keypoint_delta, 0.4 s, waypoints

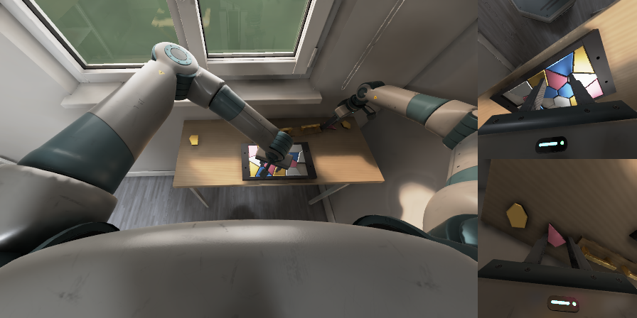R 487 682 571, -10 98 18, -88 0 -48, 50. L 140 661 310, 8 98 19, -93 0 38, 60. Base. Camera 699, 0 88 47, 100 0 0

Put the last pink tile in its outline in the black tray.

R499491499493501495511501505 L500497500500501500500500500 B500500500
